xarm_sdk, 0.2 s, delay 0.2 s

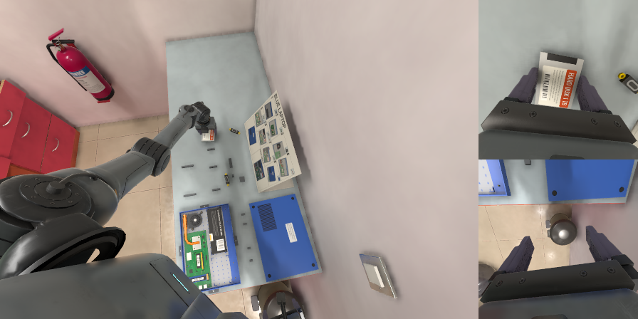R 114 -223 160, 12 4 -99, 87 -49 9, 94. L 491 505 22, 8 5 -100, 66 -75 1, 70. Base. Head 41 69. Camera 202 36 955, 27 24 -93, 65 -76 0
right.set_servo_cartesian([114.4, -222.5, 160.3, 174.8, -5.3, 60.8])
right.set_gripper_position(850)
left.set_servo_cartesian([490.9, 505.4, 21.7, 179.2, -5.1, 41.2])
left.set_gripper_position(629)
base.move(0.0, 0.0, 0.0)
head.move(40.7, 68.8)

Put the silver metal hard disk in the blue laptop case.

right.set_servo_cartesian([114.1, -222.6, 160.5, 174.8, -5.3, 60.8])
left.set_servo_cartesian([490.4, 504.4, 34.2, 179.2, -5.1, 41.2])
left.set_gripper_position(533)
base.move(0.0, -0.2, 0.0)
head.move(40.8, 68.8)
